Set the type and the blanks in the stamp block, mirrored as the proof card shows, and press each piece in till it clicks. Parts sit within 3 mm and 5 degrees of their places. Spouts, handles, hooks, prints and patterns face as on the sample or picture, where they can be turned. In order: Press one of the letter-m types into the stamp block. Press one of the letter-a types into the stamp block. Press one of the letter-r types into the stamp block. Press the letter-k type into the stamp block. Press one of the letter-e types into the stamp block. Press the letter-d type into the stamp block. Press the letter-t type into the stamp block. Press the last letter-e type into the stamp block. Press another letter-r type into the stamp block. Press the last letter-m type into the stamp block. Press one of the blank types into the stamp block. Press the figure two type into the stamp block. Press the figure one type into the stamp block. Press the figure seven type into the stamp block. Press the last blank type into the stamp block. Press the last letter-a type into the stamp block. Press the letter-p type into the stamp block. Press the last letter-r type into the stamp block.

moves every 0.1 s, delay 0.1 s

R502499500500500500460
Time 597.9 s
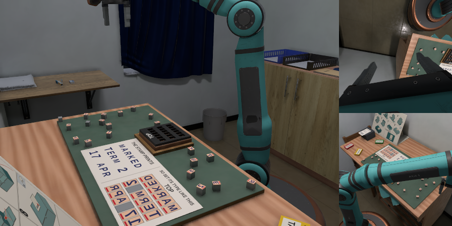C521 R443524561500600500579500439110

R503502497500502500460
R506506492500504500460
R512515481500509500460
R520525468500515500463
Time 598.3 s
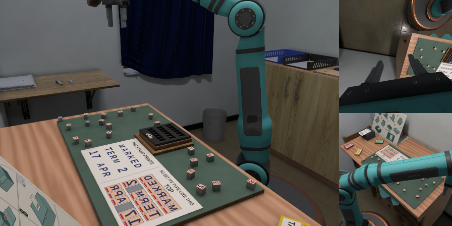C521 R444525560500600500577500437058

R526536456500521501500
R531543447500526501500
R533547443500528501500
R535549441499529500500
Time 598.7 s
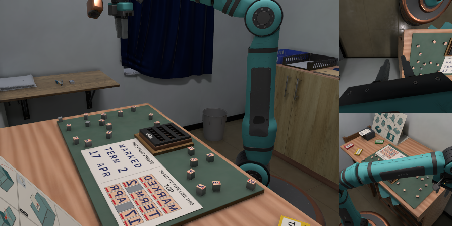C521 R451536546500600501562500421032

R535550440499529500500
R535550440499530500500
R535550440500530501500
R535550440500530501500
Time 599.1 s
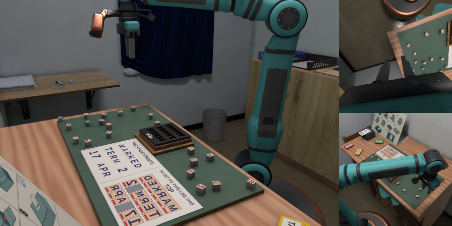C521 R461552528501600500534500406032

R535550440500529501500
R535550440499529500500
R534548442499529500500
R533546445499527500500
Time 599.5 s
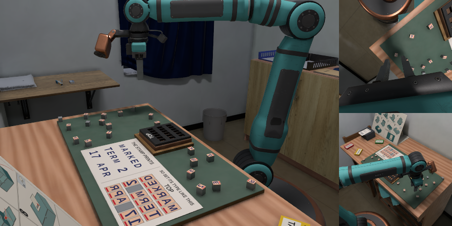C521 R471568509500600501503501400032

R528538454499523501500
R521529465499517501500
R513519478499511500500
R507512489499506500500
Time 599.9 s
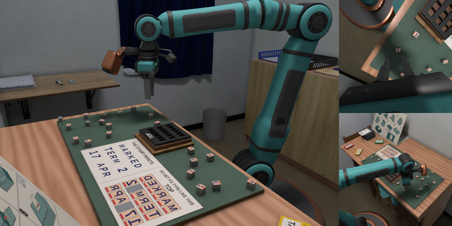C521 R479580495500600500479500402032

R503507496
hold
hold
hold
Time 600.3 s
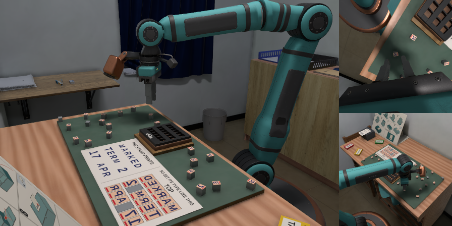C521 R480583493500600500476500403032

hold
hold
hold
R502498501
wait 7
R499510500500501500500
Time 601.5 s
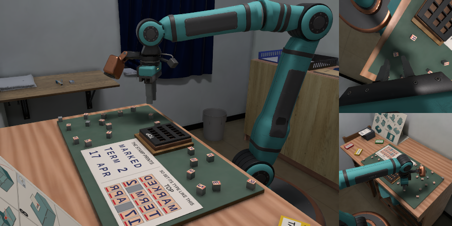C521 R481583493500600500476500403032

R498520500500503500500
R498530500
R499533500
R501529501500501500500
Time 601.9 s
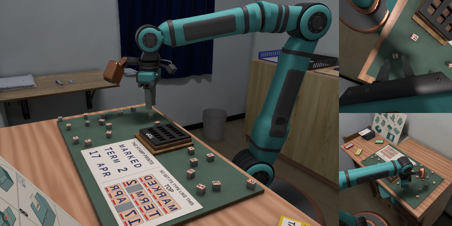C521 R480589493500600500474500404032

R501523501
R501514501
hold
hold
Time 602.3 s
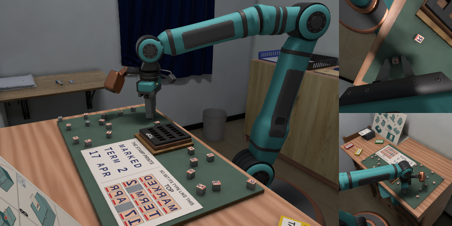C521 R480596493500600500473500404032

hold
R501499500500500500469
hold
hold
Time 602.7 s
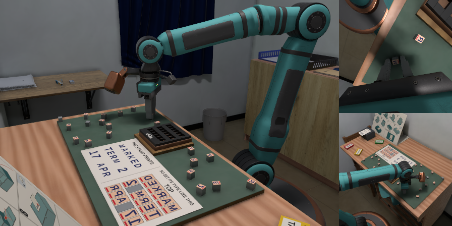C521 R480596493500600500473500404018

hold
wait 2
R500491501
R500483500500499500500
R501472497500494500500
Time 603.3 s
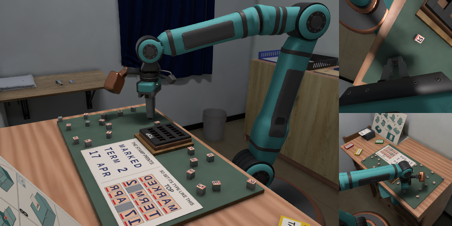C521 R480595493500600500473500404016

R502465493500487500500
R502466484500472501500
R502472477500458500500
R502482469500445500500
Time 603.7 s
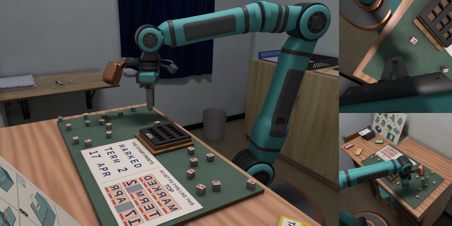C521 R480586490500600500490500401016

R502489465500437500500
R503495462499433500500
R503498462499432500500
R503499461499431499500
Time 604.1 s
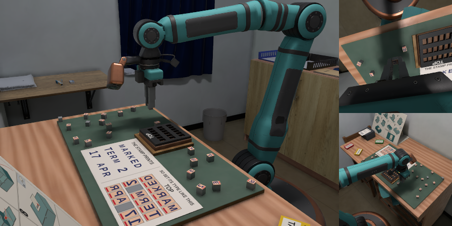C521 R480582480499600501553501415016

R503499461499431499500
R503499461500431499500
R503500461499431500500
R503501463499434500500
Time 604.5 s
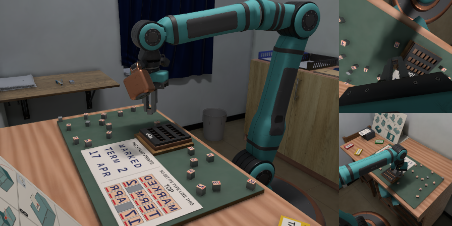C521 R481582467500600501596500473016

R502502466499439500500
R502505473500451500500
R502507480500465500500
R502507489500479500500
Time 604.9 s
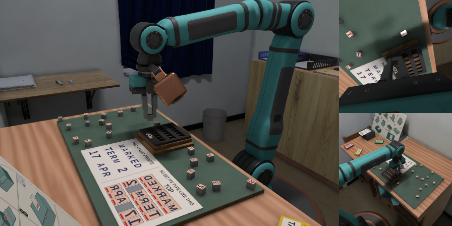C521 R481583457499600500594501535016

R501506495
R501504499
hold
hold
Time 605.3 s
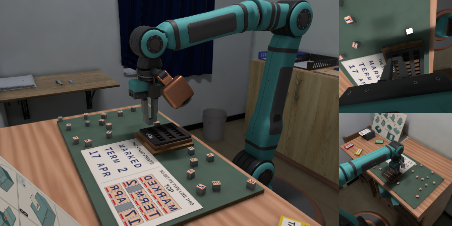C521 R482586455500600500588500547016

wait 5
R501504500
R501508500
R501511500
R501510501
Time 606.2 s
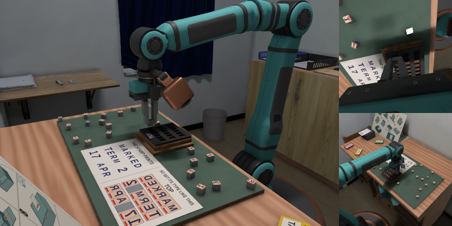C521 R482587455500600500588500547016

R501508501
R501506501
R500504500
hold
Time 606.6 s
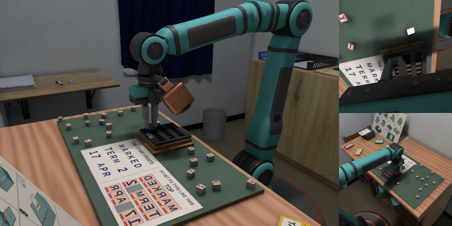C521 R482590455500600500588500547016

hold
hold
R501503501
R501507501
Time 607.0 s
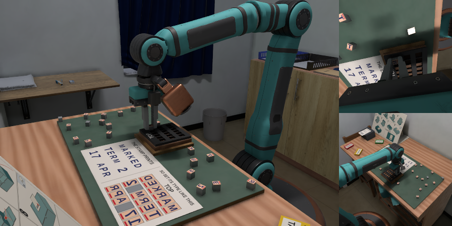C521 R482591455500600500588500547016

R501509501
R501508501
R501504501
R501499501
R501498501
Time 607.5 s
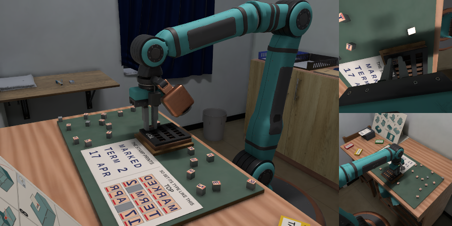C521 R482591455499600500588501547016

hold
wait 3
R500498500500500500510
R500498500500500500506
R500494500
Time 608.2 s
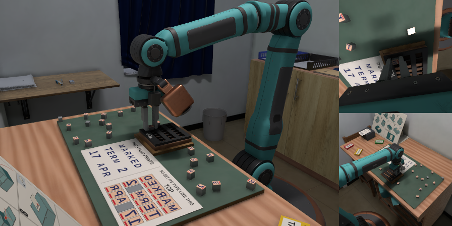C521 R482591455500600500588500547025

R500489500500501500500
R494484499500505500500
R485484498500512500510
R467487494500525500500
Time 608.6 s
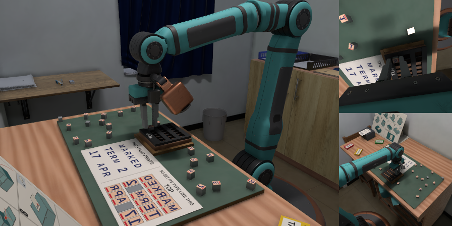C521 R481589455500600500589500546022

R450491491500539500500
R434494488500551500500
R424497487500558500500
R419498486500561500500
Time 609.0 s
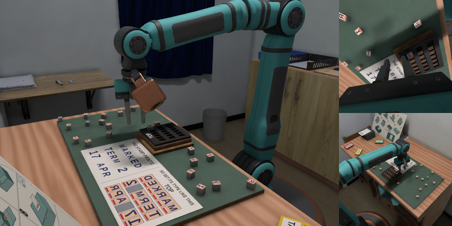C521 R469585452500600500599500514032

R418499486500562501500
R421500486500560501500
R428501487500556501500
R442504490500545501500
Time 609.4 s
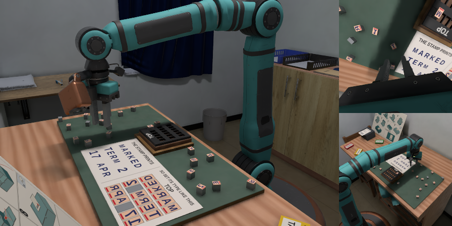C521 R443585448501600500587499450032

R459507492500532501500
R477511496500518501500
R490512498
R497510500500503501500
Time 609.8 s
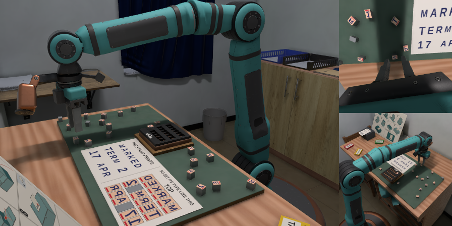C521 R428587445501600500559499419032

hold
hold
hold
hold
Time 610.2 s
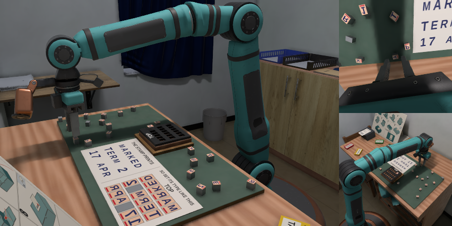C521 R427590445500600500557500418032

hold
hold
R502498499
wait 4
R502506501500502500500
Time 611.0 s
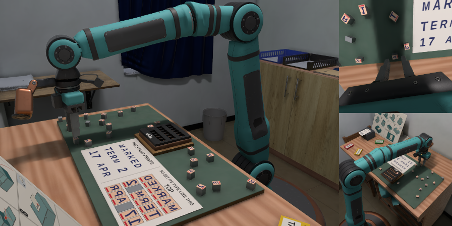C521 R427590445500600500557500418032

R502512501500504500500
R501517501
R501515500
R501510500
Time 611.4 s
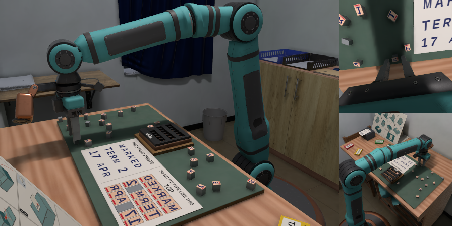C521 R427594445500600500555500416032

hold
hold
hold
R501499500500501501469
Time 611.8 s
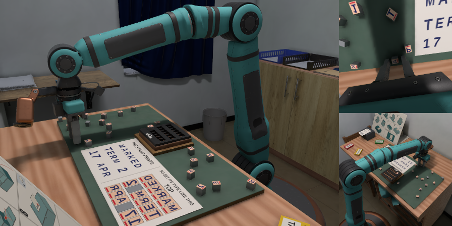C521 R427596445500600500554500416032

hold
hold
R501498500500500500500
hold
hold
